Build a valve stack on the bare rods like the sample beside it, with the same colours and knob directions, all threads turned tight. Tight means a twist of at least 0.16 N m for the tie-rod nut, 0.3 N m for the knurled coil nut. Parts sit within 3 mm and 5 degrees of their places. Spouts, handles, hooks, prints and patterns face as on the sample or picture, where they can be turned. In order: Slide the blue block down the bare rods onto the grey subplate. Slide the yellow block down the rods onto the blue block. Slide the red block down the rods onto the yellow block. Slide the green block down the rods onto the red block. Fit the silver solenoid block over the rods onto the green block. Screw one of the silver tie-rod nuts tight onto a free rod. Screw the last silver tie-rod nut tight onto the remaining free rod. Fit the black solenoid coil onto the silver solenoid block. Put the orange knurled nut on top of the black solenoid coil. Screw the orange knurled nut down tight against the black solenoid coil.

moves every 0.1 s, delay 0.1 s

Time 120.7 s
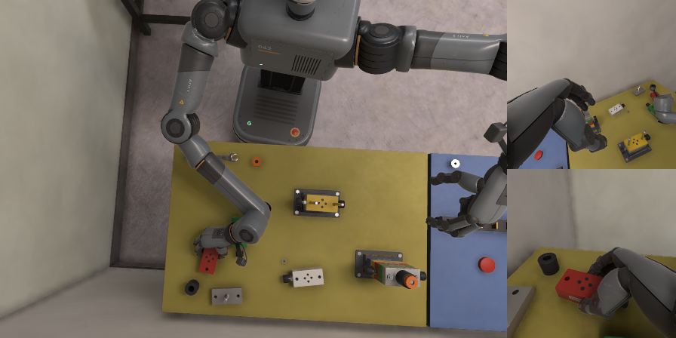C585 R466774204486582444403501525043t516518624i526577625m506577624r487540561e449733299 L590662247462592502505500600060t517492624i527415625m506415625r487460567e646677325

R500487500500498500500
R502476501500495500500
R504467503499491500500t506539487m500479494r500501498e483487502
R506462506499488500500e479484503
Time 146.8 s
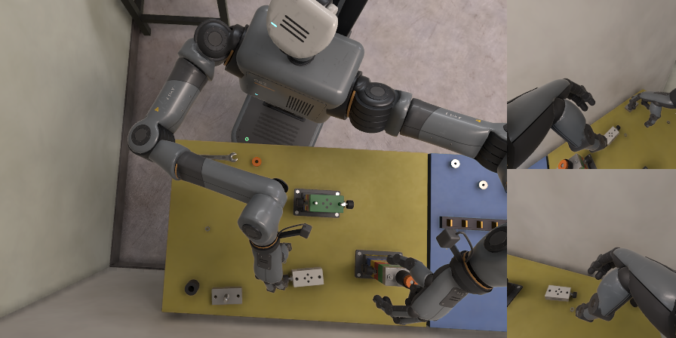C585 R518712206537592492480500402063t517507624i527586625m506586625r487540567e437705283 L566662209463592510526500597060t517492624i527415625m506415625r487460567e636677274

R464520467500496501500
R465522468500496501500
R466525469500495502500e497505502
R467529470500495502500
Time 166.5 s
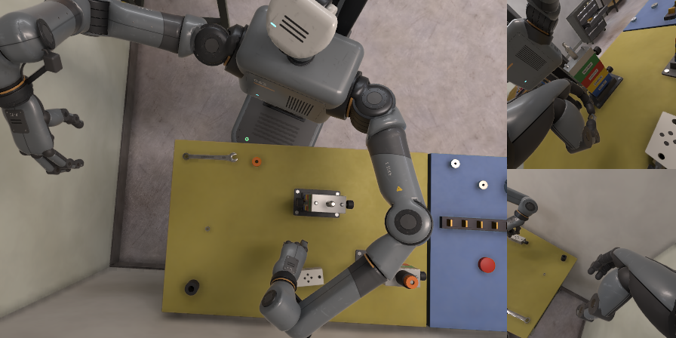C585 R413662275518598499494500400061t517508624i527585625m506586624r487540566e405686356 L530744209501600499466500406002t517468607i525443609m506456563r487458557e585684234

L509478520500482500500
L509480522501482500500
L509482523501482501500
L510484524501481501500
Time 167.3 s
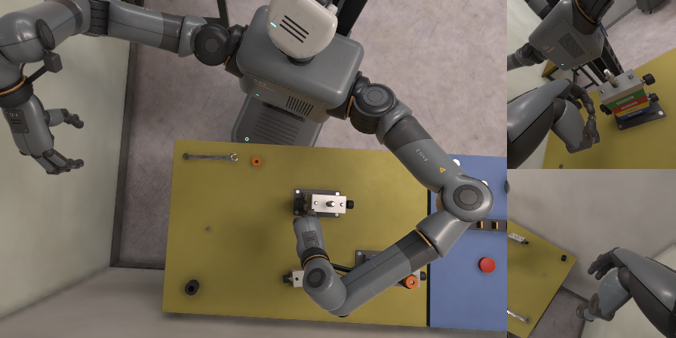C585 R413662275518598499494500400061t517508624i527585625m506586624r487540566e405686356 L538728229500600499521499402002t517468607i525443609m506456563r487458557e611677246

L511494527501483500500
L510498524501485500500
L508502520501487500500
L505505514500490501500
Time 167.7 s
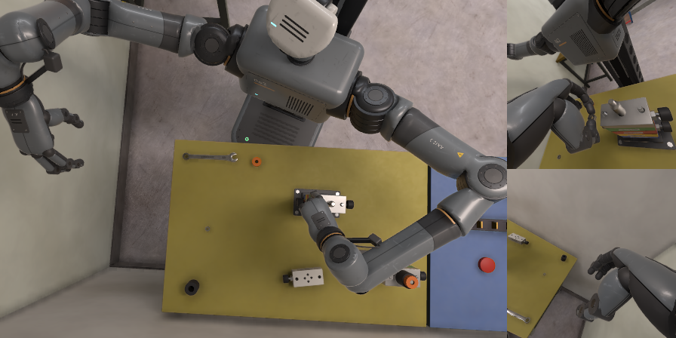C585 R413662275518598499494500400061t517508624i527585625m506586624r487540566e405686356 L543726241500600499545499411002t517468607i525443609m506456563r487458557e624678257

L503506508500493501500
L502505503501496500500
L501503501
L500502500500499500500
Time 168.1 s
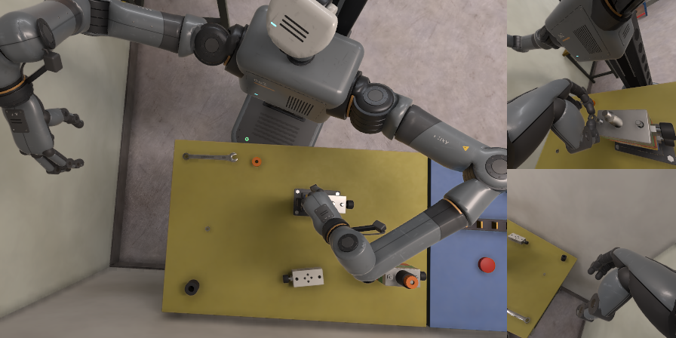C585 R413662275518598499494500400061t517508624i527585625m506586624r487540566e405686356 L544729244500600500553500415002t517468607i525443609m506456563r487458557e629679262

hold
hold
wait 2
L500502501
L500504501
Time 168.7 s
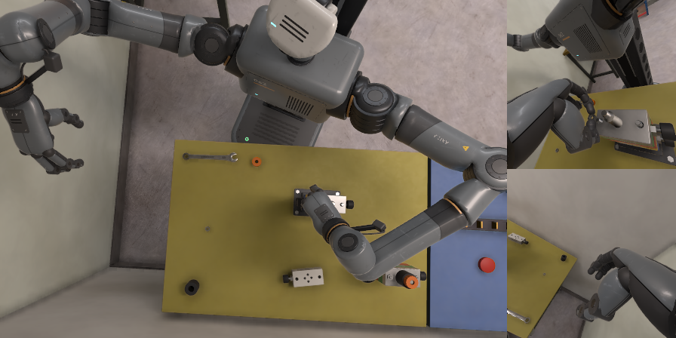C585 R413662275518598499494500400061t517508624i527585625m506586624r487540566e405686356 L544729244500600500553500415002t517468607i525443609m506456563r487458557e629680262

L500505501500500499500
L499505502
L499505501
L500505500
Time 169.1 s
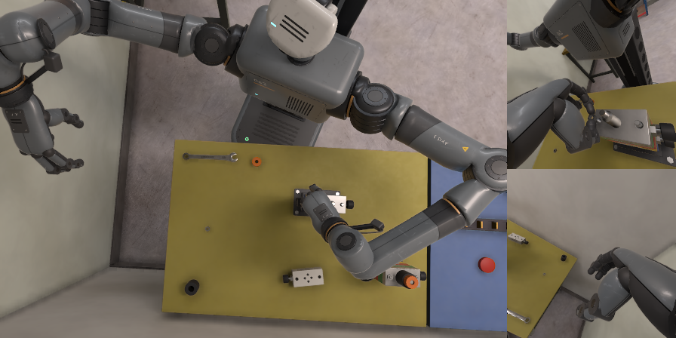C585 R413662275518598499494500400061t517508624i527585625m506586624r487540566e405686356 L544731245501600500553499415002t517468607i525443609m506456563r487458557e629680262

L501504500
L501504500
L500504500
L500504500
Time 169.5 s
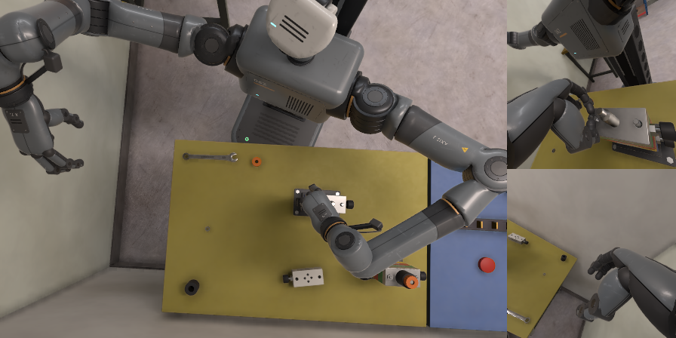C585 R413662275518598499494500400061t517508624i527585625m506586624r487540566e405686356 L544733245501600500553499415002t517468607i525443609m506456563r487458557e629680262

L500503500
L500503500
hold
hold
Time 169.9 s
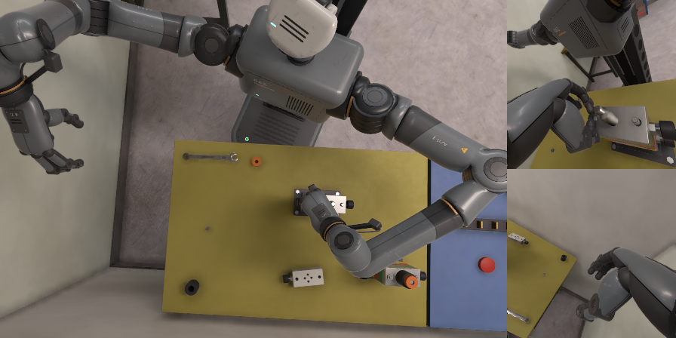C585 R413662275518598499494500400061t517508624i527585625m506586624r487540566e405686356 L544735245501600500553499415001t517467607i525443609m506456563r487458557e629680261

L500500501500509500500
L500500501501519501500
L501500501501529501500
L501500502500535500500e476493479
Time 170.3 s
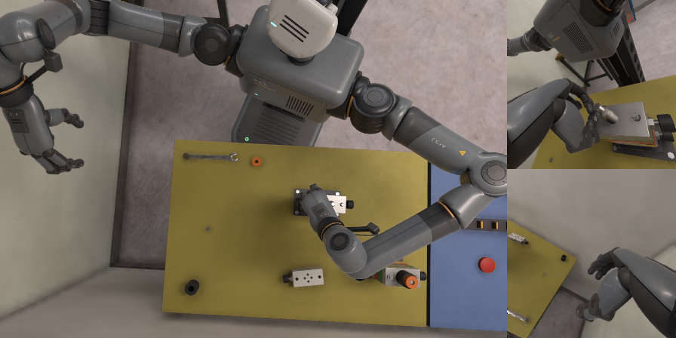C585 R413662275518598499494500400061t517508624i527585625m506586624r487540566e405686356 L544735245500600500541500409001t517467607i525443609m506456563r487458557e627680259

L501500501500531500500
L501500501500523500500t501496499m500499500r500499499
L501500501500512500500t500499499i500502499m500499500r500499500
L500500501500504500500t500501500i500499500m500501500r500501500
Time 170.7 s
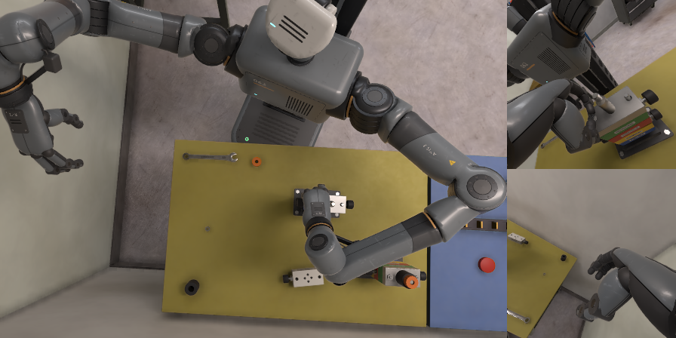C585 R412662275518598499494500400061t517508624i527585625m506586624r487540566e405686356 L544734245500600501498501400002t517468607i525443609m506456563r486458557e618678251

Lt500501500i500498500m500501500r500501501
Lt500502500i500497500
Lt500502500i500497500
Lt500503500i500497500
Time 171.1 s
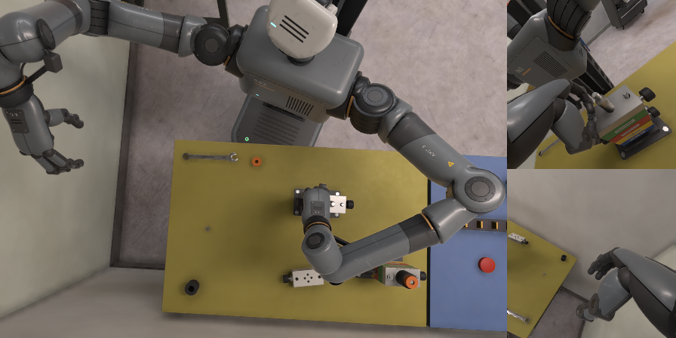C585 R413662275518598499494500400061t517508624i527585625m506586624r487540566e405686356 L544734245500600501494501400004t517470607i525441609m506456563r487458557e617678251

Lt500502500
L502500500t501500500i500498500m500500503r500501502
L508500503t500498500i500498500m500500506r500501505
L512499507m500499507r500501505
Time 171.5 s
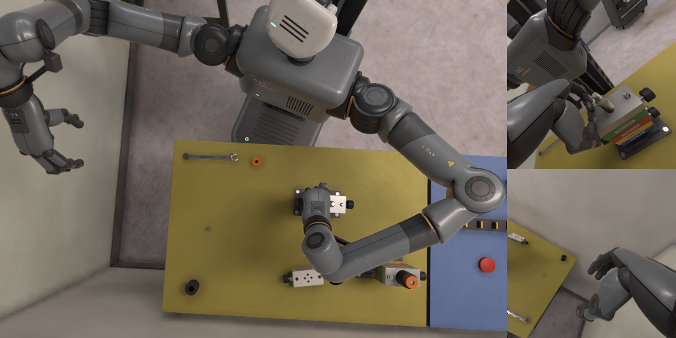C585 R413662275518598499494500400061t517508624i527585625m506586624r487540566e405686356 L544735245500600501494501400008t517472607i525438609m506456564r487458558e618678251

L504499506m500500506r500501505
L494500504t501497499m500500504
L486500503t500497499r500500502
L483500502
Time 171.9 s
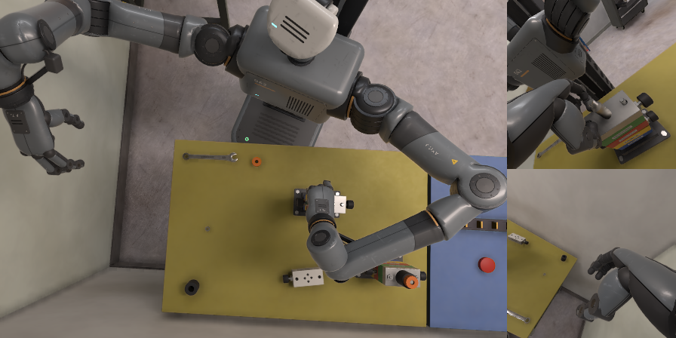C585 R413662275518598499494500400061t517508624i527585625m506586624r487540566e405686356 L546734247500600500494500400010t519473609i525437609m506456572r487460564e620678252

L483500494t498495498
L487499485t499495498
L498499487t500499500m500500501r500500501
L510500494
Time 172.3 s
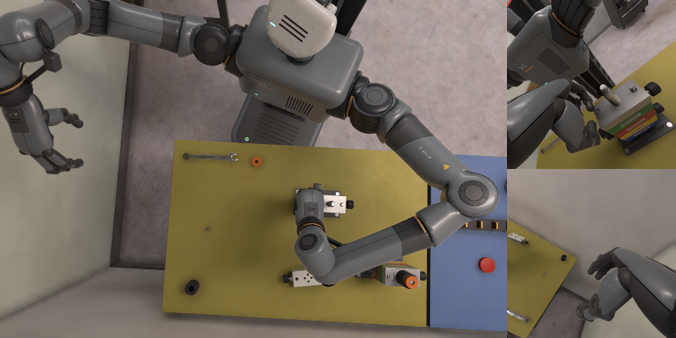C585 R412662276518598498494500400061t517508624i527585625m506586624r487540566e405686356 L540734244500600501494501400006t517469607i525437609m506456573r487460565e614678248

L515501498t500502501m500500501
L519502499t500501500i500503499m500500501
L520502506i499505499
L515501515i499505499
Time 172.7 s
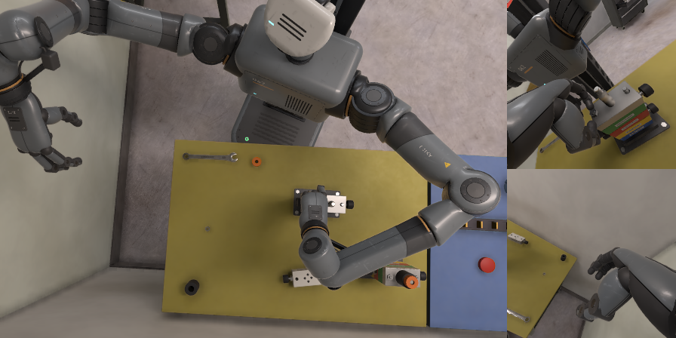C585 R412662276518598498493500400061t517508624i527585625m506586624r487540566e405686356 L544734243500600500494500400008t517470608i526434609m506456574r487460566e617679250

L501500514i500501500
L489499507r500500501
L485500502e488495492
L482500500i500499500
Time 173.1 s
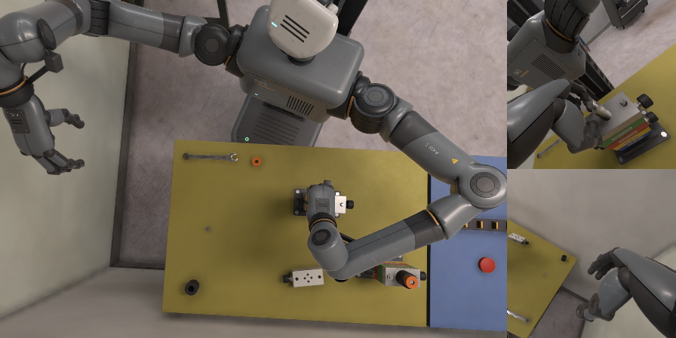C585 R413662275518598499494500400061t517508624i527585625m506586624r487540566e405686355 L547734247500600500495500400008t522472608i525438609m506456574r487460566e620679252

R496501502 L479500492t492499500
L478500485t490497500
L492500488t497499500
L510500495
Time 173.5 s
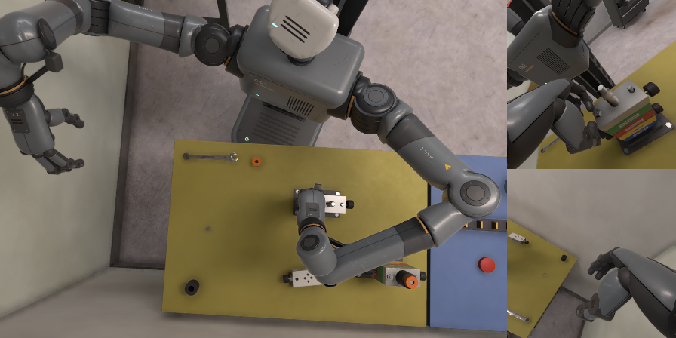C585 R412662276518598499494500400061t517508624i527585625m506586624r487540566e405685356 L539734243500600501494501400007t517471608i525437609m506456574r487460567e613678248

R506498498 L519500498t501500500
L521501500t501500500
R505499497 L524502507
R505499496 L518501515500500500500i500504499
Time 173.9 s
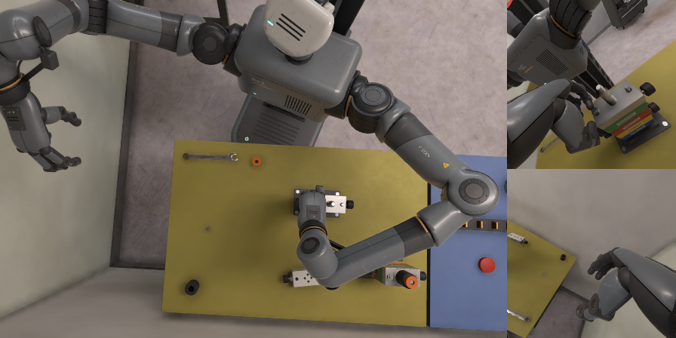C585 R411662276518598498493500400061t517508624i527585625m506586624r487540566e405685356 L543734243500600500494500400009t517470608i526434610m506456574r487460567e616678250

R501500499 L503500513
R497501503 L489499506
R496501503 L483500502i500499500
L481500500i500499500
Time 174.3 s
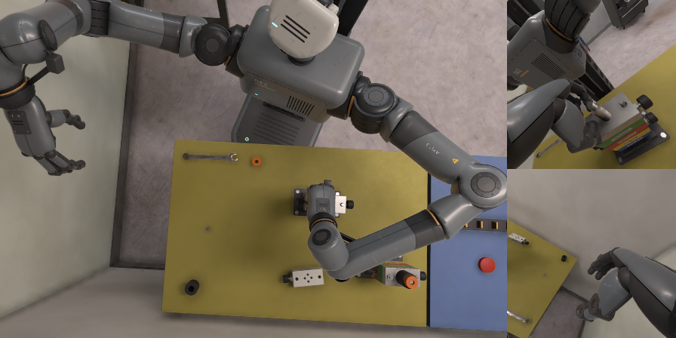C585 R413662275518598499494500400061t517508624i527585625m506586624r487540566e405685356 L546734247501600500495500400008t523472608i525438609m506456574r487460567e619678252

R497500501 L480501492500501501500t495498500
L481501485t494496499e482497488
L495499488t497498499
L510499495t499500500
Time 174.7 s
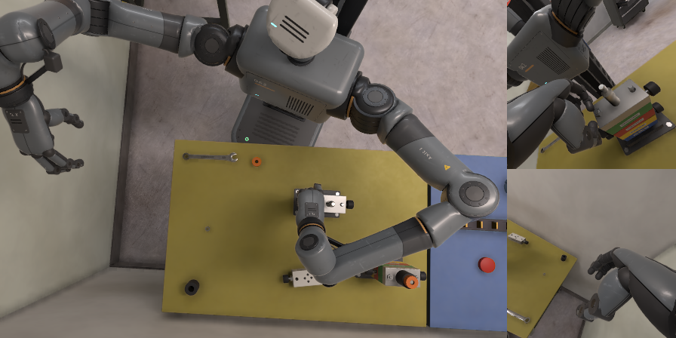C585 R412662276518598499494500400061t517508624i527585625m506586624r487540566e405686356 L539734243500600500494500400008t518471608i525437609m506456574r487460567e613678248

R505498499 L518500498
R504499499 L519501499
R504499497 L514502501500500500500i499505499
L504502505
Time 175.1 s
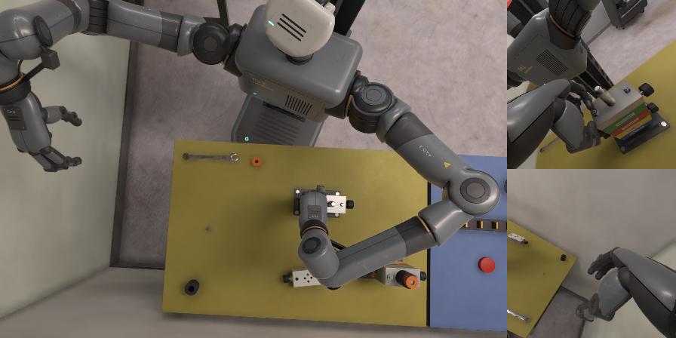C585 R412662276518598498493500400061t517508624i527585625m506586624r487540566e405686356 L543734243500600500494500400009t517471608i526434610m506456574r487460567e616678250

R499501499 L498501507
R497501502 L496499506
Li500499500
hold
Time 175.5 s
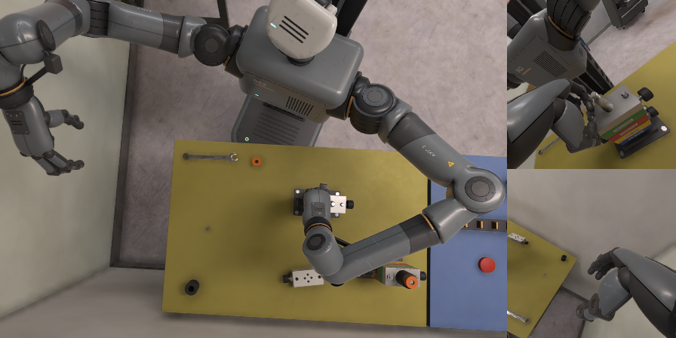C585 R412662275518598499494500400061t517508624i527585625m506586624r487540566e405686355 L544734245500600500494500400007t517471608i525438609m506456574r487460567e618678251

R501500500 L500500499
L500500500
hold
R500500500 L501500501
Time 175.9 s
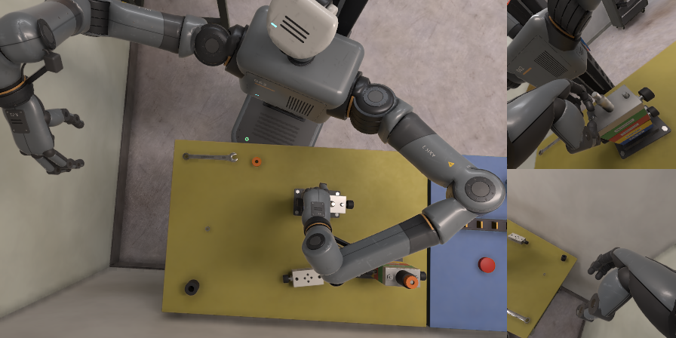C585 R413662275518598499494500400061t517508624i527585625m506586624r487540566e405686356 L544734245500600500494500400008t517471608i525437609m506456574r487460567e618678251

L507501504
L512502507
L504502506
L493501504t501497499
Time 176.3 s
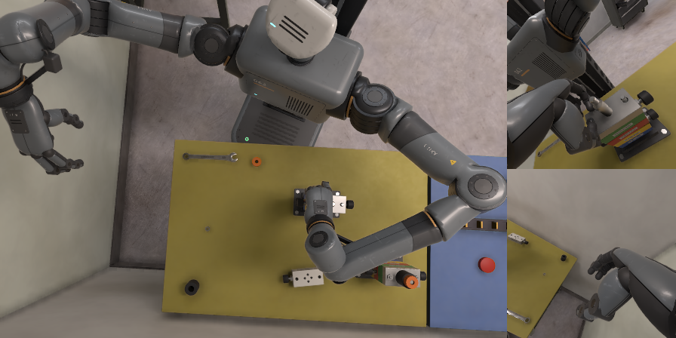C585 R413662275518598499494500400061t517508624i527585625m506586624r487540566e405686356 L546735246500600500494500400010t516473609i525437609m506456574r487460567e620678253

L486500504
L484500502t499496498
L483501493t498495498
L487501484t499495498
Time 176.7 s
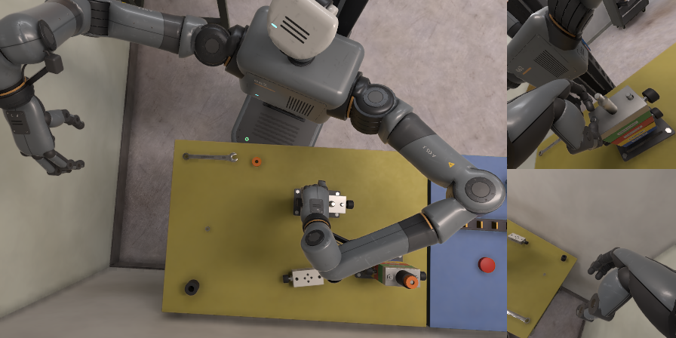C585 R413662275518598499494500400061t517508624i527585625m506586624r487540566e405686355 L543735247500600500495500400009t518472608i525437609m506456574r487460567e617678250

L499500486t500499500
L510500495t500501501
L515500499t500502501
L519501499i500503499
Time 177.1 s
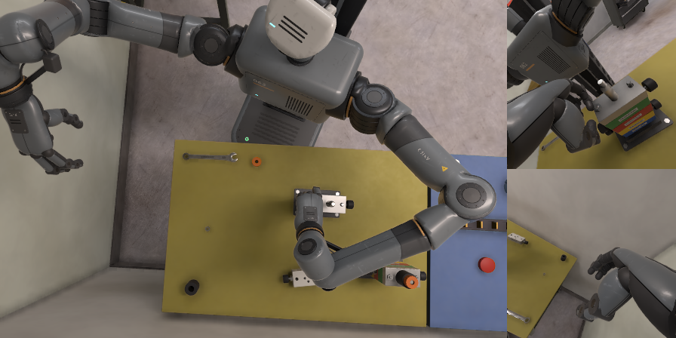C585 R412663275518598499493500400061t517508624i527585625m506586624r487540566e405686356 L540735242500600501494501400007t517469607i526434610m506456574r487460567e614678248

L520501506
R503499497 L515501515i499505498
L501500514i500501500e504496506
R497500502 L489499506
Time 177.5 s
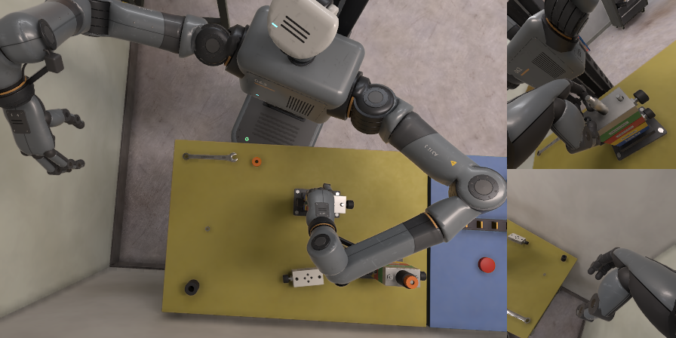C585 R413662275518598499494500400061t517508624i527585625m506586624r487540566e405686355 L547735245500600500495500400007t517471608i525437609m506456574r487460567e620679253

L484500503
R498501501 L483500502
L483500493t496496498
L486500484t498496498
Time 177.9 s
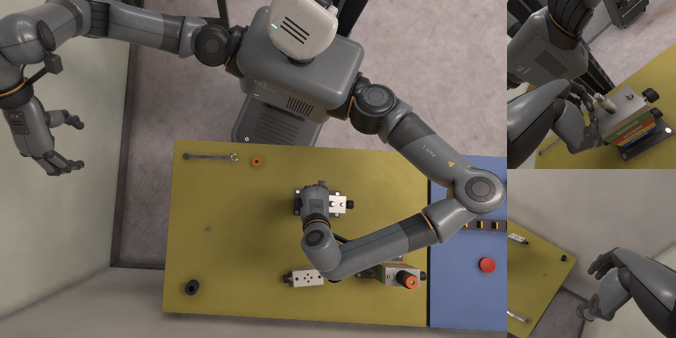C585 R413662275518598499494500400061t517508624i527585625m506586624r487540566e405686355 L543735247500600500495500400009t518473608i525437609m506456574r487460567e617678250

L498500487t500499500
R502500498 L511500494
L516500498
L519502499
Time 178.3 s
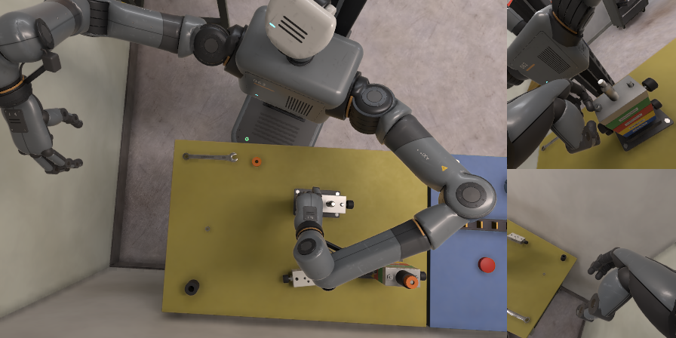C585 R412662275518598499493500400061t517508624i527585625m506586624r487540566e405686356 L540734242500600501494501400007t517470607i525436609m506456574r487460567e614678248

L524502508
R509497496 L524502514
L507501512
R497501501 L489499506
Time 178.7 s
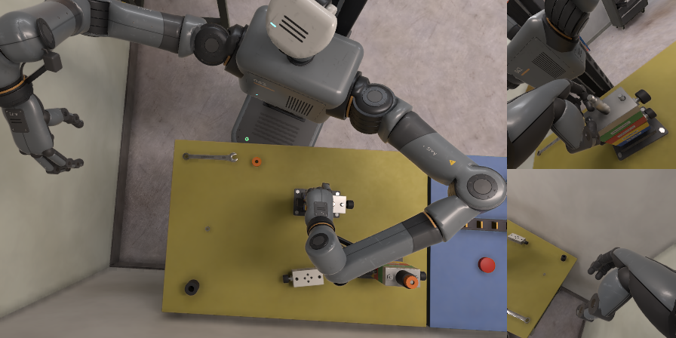C585 R414662275518598499494500400061t517508624i527585625m506586624r487540566e405686355 L548735246500600500495500400007t517470608i525437609m506456574r487460567e620679253

R493502503 L481499503
R496501503 L480500500
L478500491t493500500
R495502502 L478500484t490499500
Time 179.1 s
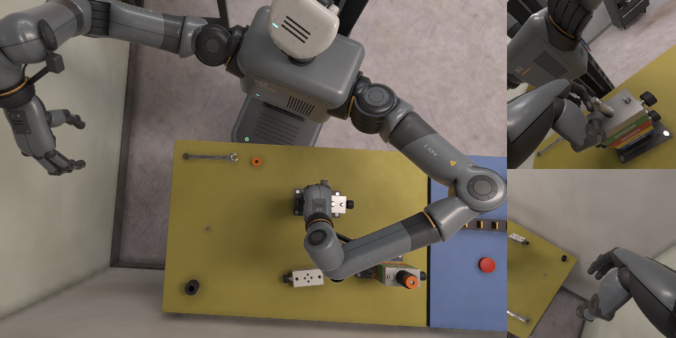C585 R414662275518598499494500400061t517508624i527585625m506586624r487540566e405686355 L545735247500600500495500400009t527472608i525437609m506456574r487460567e618678251

L491500488500501499500t495499499e491497494
R499500500 L509500495t498499500
R506497498 L519500498t500499500
L519501500
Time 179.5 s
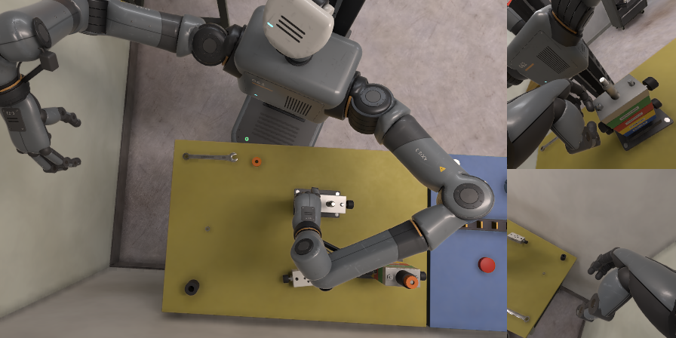C585 R411663276518598499493500400061t517508624i527585625m506586624r487540566e405685357 L539735242500600501494501400007t516471608i525438609m506456574r487460567e613678248

R504499497 L517502504t501500500i500499500
R508498497 L515502509500499499500i500498500
R512496498500499501500 L515501508500494500500i500496501
L515501504500488500500i500494502
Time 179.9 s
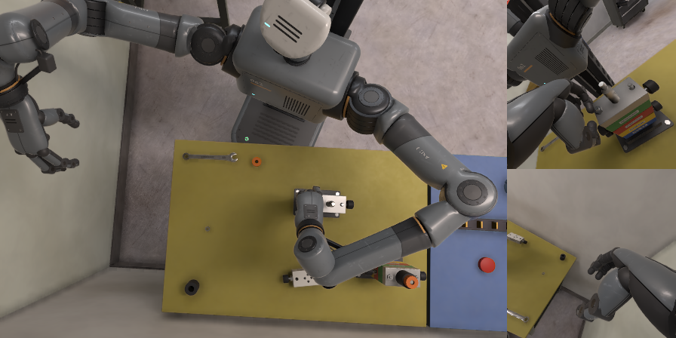C585 R410663275519598499493500400061t517508624i527585625m506586624r487540566e405686356 L540735244500600500495500400005t517470608i525441607m506456574r487460567e616678249

R505497501 L507500500500481501500
R497500501 L498500499500476500500i500500501
R493502503500501500500 L493500499500473500500i500501500
R496501504 L496500499500473500500
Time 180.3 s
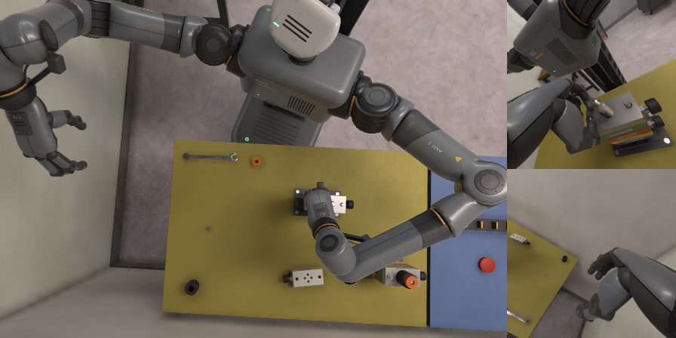C585 R414662274518598499495500400061t517508624i527585625m506586624r487540566e405686354 L545735245500600500523500403008t517470608i526436609m506456574r487460567e623679255

L500499500500478500500
L502499500500485501500
L501500499500492501500
R499501498
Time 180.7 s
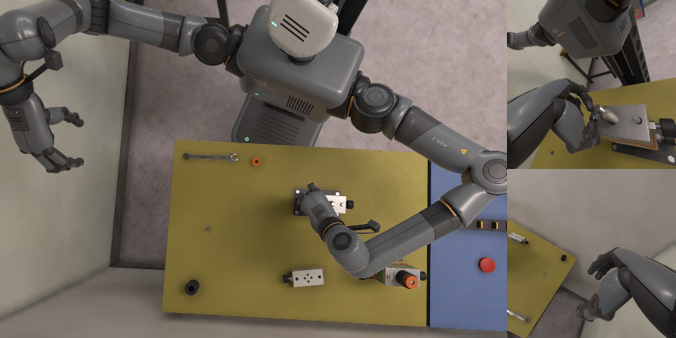C585 R413662276517598498494499400061t517508624i527585625m506586624r487540566e405685356 L544735244500600500553500415008t517471608i525437609m506456574r487460567e629680261

hold
R501500499 L501500501500500500500
hold
L501500500500499500500
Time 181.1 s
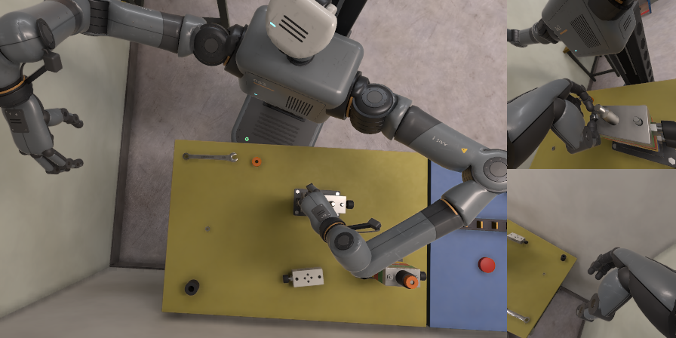C585 R412662275518598499494500400061t517508624i527585625m506586624r487540566e405685356 L543735244500600500555500417008t517471608i525437609m506456574r487460567e629681262

L500500500500496500500
L500500500500493500500
L501500500500489500500
L502500499500485500500
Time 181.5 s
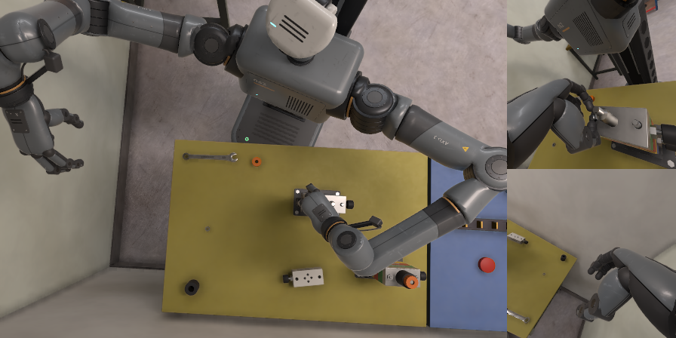C585 R413662275518598499494500400061t517508624i527585625m506586624r487540566e405685356 L544735244500600500560500420008t517471608i525437609m506456574r487460567e630681263

L502500500500483500500
L501500500500484500500
L501500500500487500500
L500500500500490500500
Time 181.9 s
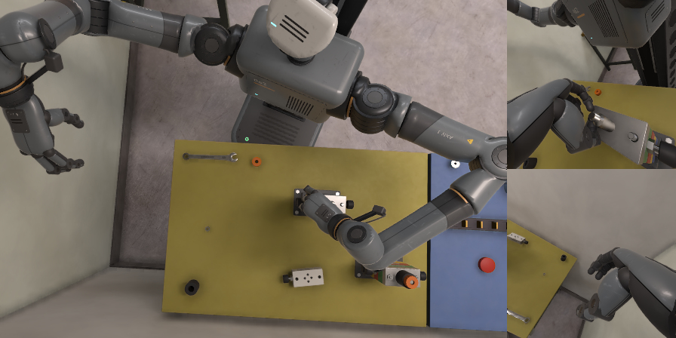C585 R413662275518598499494500400061t517508624i527585625m506586624r487540566e405685356 L544735244500600500577500436007t517471608i525437609m506456574r487460567e635682269

hold
hold
hold
Lt500496500i500505500
hold
